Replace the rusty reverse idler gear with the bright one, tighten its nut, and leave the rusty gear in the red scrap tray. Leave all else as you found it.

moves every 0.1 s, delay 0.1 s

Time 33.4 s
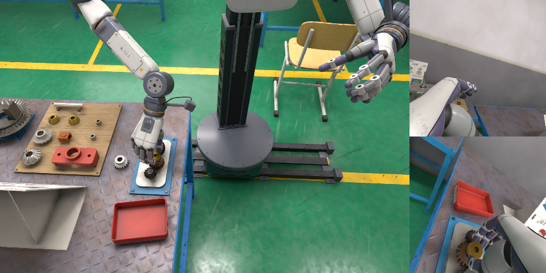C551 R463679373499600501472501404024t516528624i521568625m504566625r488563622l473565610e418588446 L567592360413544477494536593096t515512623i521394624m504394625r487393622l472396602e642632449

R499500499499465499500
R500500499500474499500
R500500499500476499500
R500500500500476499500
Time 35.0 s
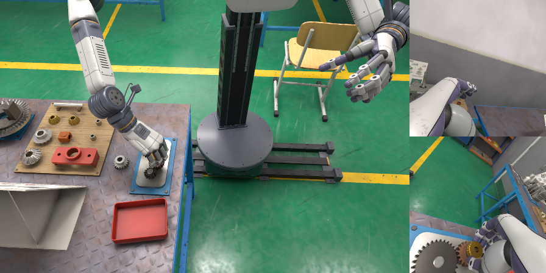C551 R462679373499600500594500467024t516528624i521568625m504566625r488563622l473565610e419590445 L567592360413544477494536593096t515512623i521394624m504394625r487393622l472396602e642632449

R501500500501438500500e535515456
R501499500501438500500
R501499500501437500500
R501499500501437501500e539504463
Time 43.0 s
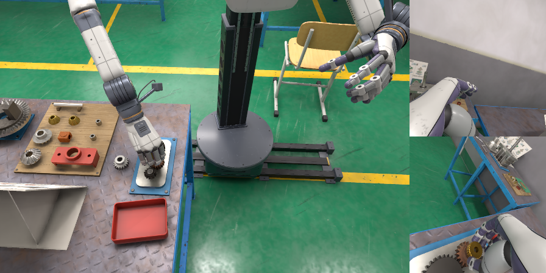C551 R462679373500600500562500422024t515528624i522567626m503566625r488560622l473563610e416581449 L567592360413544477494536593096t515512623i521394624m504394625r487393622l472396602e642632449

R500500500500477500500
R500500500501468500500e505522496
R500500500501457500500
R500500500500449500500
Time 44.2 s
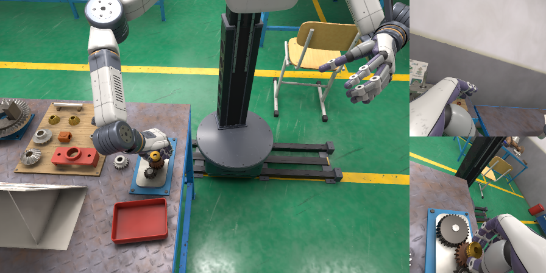C551 R462679372501600499556500583024t515528624i522567626m503565625r488560622l473563610e439597422 L567592360413544477494536593096t515512623i521394624m504394625r487393622l472396602e642632449

R500499501500439502500
R500499501500454502500
R499500501500476501500
R499500501500493501500
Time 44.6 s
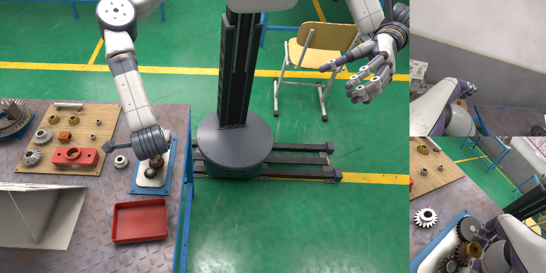C551 R463679372501600500483500599024t516527624i522567626m504565625r488560622l473563610e446595415 L567593360413544477494536593096t515512623i521394624m504394625r487393622l472396602e642632449

hold
hold
Rt501518495i498488497m501495498
R499500501500501501500t500504499i500497499m500499499
R499500500500503501500t500499500i500501500m500502500r500502500l500502500
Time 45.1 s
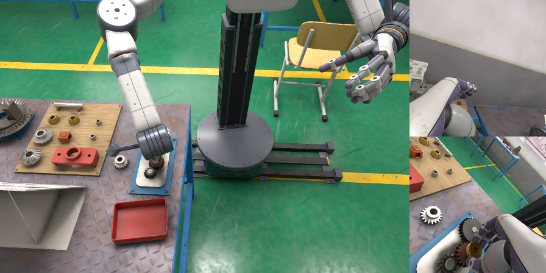C551 R463679372501600500477500597024t516527624i522567626m504565625r488560622l473563610e447594415 L567592360413544477494536593096t515512623i521394624m504394625r487393622l472396602e642632449

R499500500499509501500t500497500i501504500m500504500r500504500l500504500
R499500500499527500500t500494500i500507500m500507500r500509500l500509500
R499500500499547500500t500494499r500511500l500510500e490504508
R499500500500559500500t500496500i499502500r500509500l500508500
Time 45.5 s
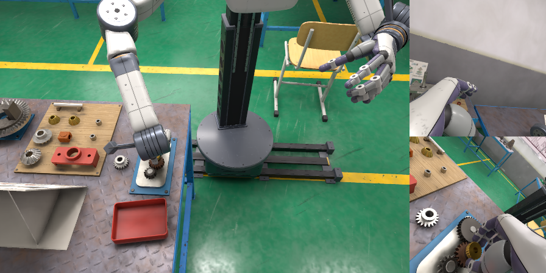C551 R463678373500600500492500600032t516523625i522571626m504569625r487565622l472568610e446595416 L567592360413544477494536593096t515512623i521394624m504394625r487393622l472396602e642632449

R499500500500562500500t499500500
R499500500500562500500e468500527
R498500500499563500500
R499500500499562500500
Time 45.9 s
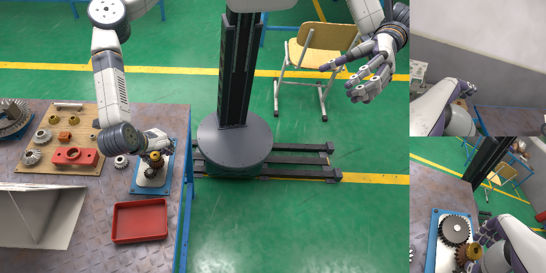C551 R462679373500600500566500575038t515520624i521573626m504573625r487574622l472575610e438597423 L567592360413544477494536593096t515512623i521394624m504394625r487393622l472396602e642632449

R499499500499563500500e460488545
R500499501500563500500
R500499501499562499500
R501499501499555499500
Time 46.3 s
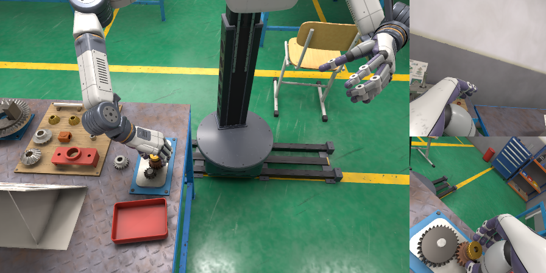C551 R462679373499600501600501501038t515520624i521573626m504573625r487574622l472575610e423593438 L567592360413544477494536593096t515512623i521394624m504394625r487393622l472396602e642632449

R500500501499547500500e484481524
R500500500499540500500e490479514
R501500500499533500500
R501499500499526500500e496486505
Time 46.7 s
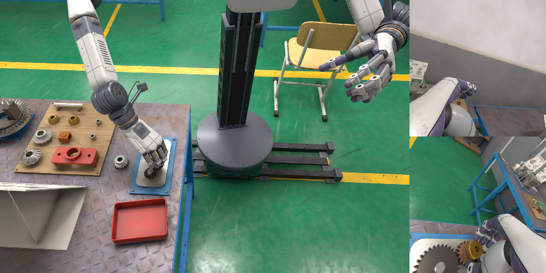C551 R462679373499600501579501439038t515521624i521573626m504573625r487574622l472575610e417586448 L567592360413544477494536593096t515512623i521394624m504394625r487393622l472396602e642632449

R501500501499520500500
R500499500499519500500
R501501501500519499500
R501500500500519499500
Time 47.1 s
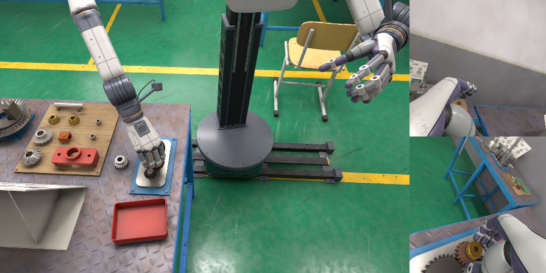C551 R462679373499600500557500418038t515521624i521573626m504573625r487574622l472575610e415582450 L567592360413544477494536593096t515512623i521394624m504394625r487393622l472396602e642632449

R501500500501521500500
R500500500500525501500
R499500499500529501500
R499500499499530500500e502506497
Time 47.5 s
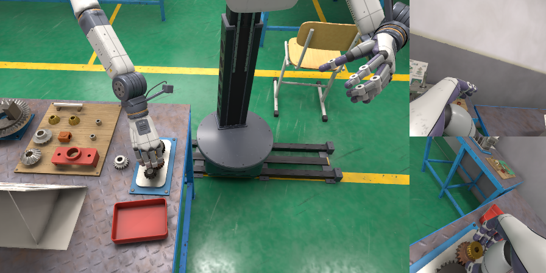C551 R462679373500600501528501404038t515521624i521573626m504573625r487574622l472575610e415584451 L567592360413544477494536593096t515512623i521394624m504394625r487393622l472396602e642632449

R500499498499534500500
R501499499499544500500
R501500499500555500500
R501500500500561500500e522517465
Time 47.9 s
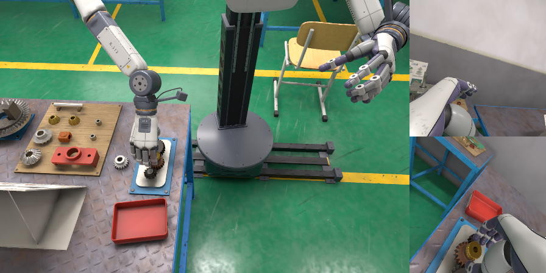C551 R462678373500600500486500401038t515521624i521573626m504573625r487574622l472575610e416587449 L567592360413544477494536593096t515512623i521394624m504394625r487393622l472396602e642632449

R501500500500563500500
R501500499501563501500
R501501500501563500500e534521462
R501501500501562500500
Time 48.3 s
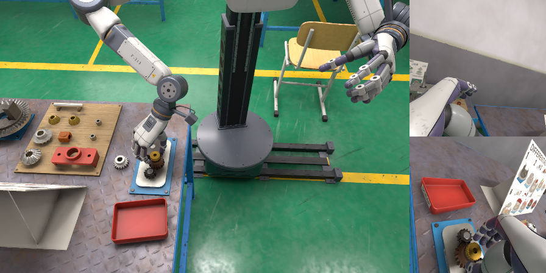C551 R462678372501600499418500443038t515521624i521573626m504573625r487574622l472575610e425594436 L567592360413544477494536593096t515512623i521394624m504394625r487393622l472396602e642632449

R500501500501563500500
R501501501502563500500e531516476
R501501501502556500500
R501500500501534500500
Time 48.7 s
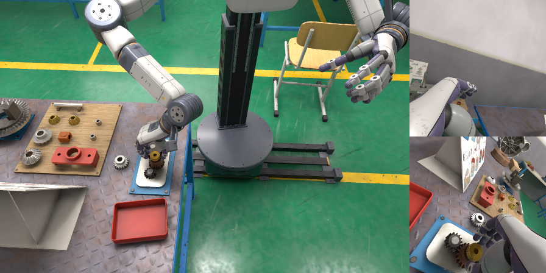C551 R462678372500600499403500523038t515521624i521573626m504573625r487574622l472575610e437601425 L567592360413544477494536593096t515512623i521394624m504394625r487393622l472396602e642632449

R501500500501514500500
hold
hold
R500501500t500503500i500496499m500498500r500496499
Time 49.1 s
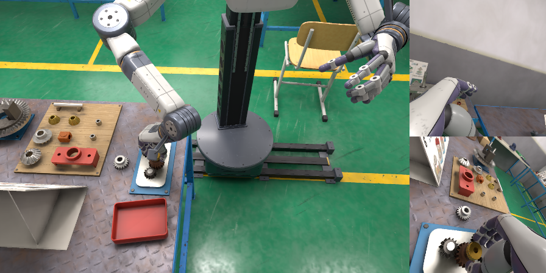C551 R463678373500600500414500552038t515521624i521573626m504573625r487574622l472575610e441603422 L567592360413544477494536593096t515512623i521394624m504394625r487393622l472396602e642632449

Rt500506500i500493499m500496500r500494499l500497500
Ri500494500m500496500
R500500501500498500500t500505500i500496500m500496500r500496500l500496500
R500500501500494500500t500499500i500502500m500496500r500496500l500496500
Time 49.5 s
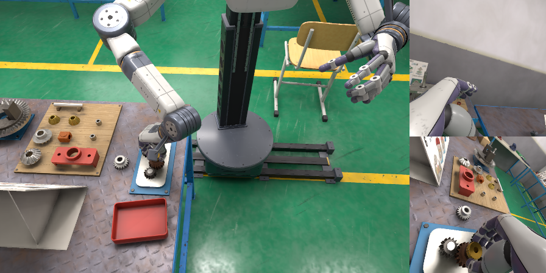C551 R463679373500600500414500551029t515525624i521568625m504569625r488569621l472573610e441603422 L567592360413544477494536593096t515512623i521394624m504394625r487393622l472396602e642632449

R500500500500486500500m500496501r500496500l500495500
R500500500500469500500m500496501r500496500l500495499
R499500500499452500500t500501500m501500500l500495499e478486514
R499500500499442499500t501510498i500495499m501498498l500497500
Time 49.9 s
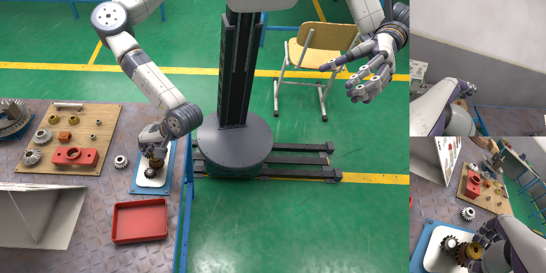C551 R463679373500600501406500534029t515524624i521570625m503566626r488564621l472567609e439602424 L567592360413544477494536593096t515512623i521394624m504394625r487393622l472396602e642632449

R500500500500440499500t502521494i499489497m501495497
R500499500500440500500t502529490i499485496m500492497
R500499500500440500500t501527491e470480532
R499499500500440500500m500491497l500499500
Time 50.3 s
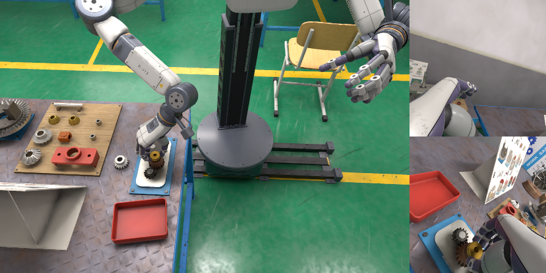C551 R463679373500600500410500457024t516527624i521568625m504566625r488562621l472565609e428596433 L567592360413544477494536593096t515512623i521394624m504394625r487393622l472396602e642632449

R499499500500440500500
R499499500499440499500
R499499500499441499500
R499499500499451499500e489483518
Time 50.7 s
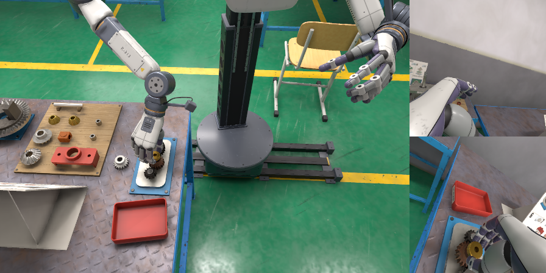C551 R463679373499600501469501405024t516528624i521568625m503566625r488562621l472564609e418588446 L567592360413544477494536593096t515512623i521394624m504394625r487393622l472396602e642632449

R499500500500463499500
R500500500500471499500
R500500500500473499500t499521493
R500500500500475500500t499516495i500489497m501493497
